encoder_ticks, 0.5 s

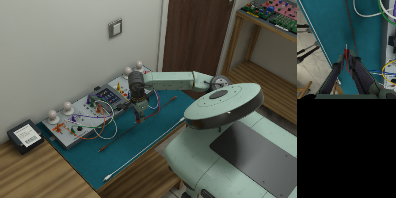R joints 77 115 -68 124 -60 99 -23, 562 -69 954, -4 -12 -99, 97 -26 0, 12. Torso joints 584. Base. Camera -166 676 2112, 48 -52 -70, -70 -71 5
2929,3353,1270,3463,1364,3173,1790,12,584,0,0,2048

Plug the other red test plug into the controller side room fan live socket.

2828,3368,1197,3340,1377,3241,2108,10,583,0,0,2048
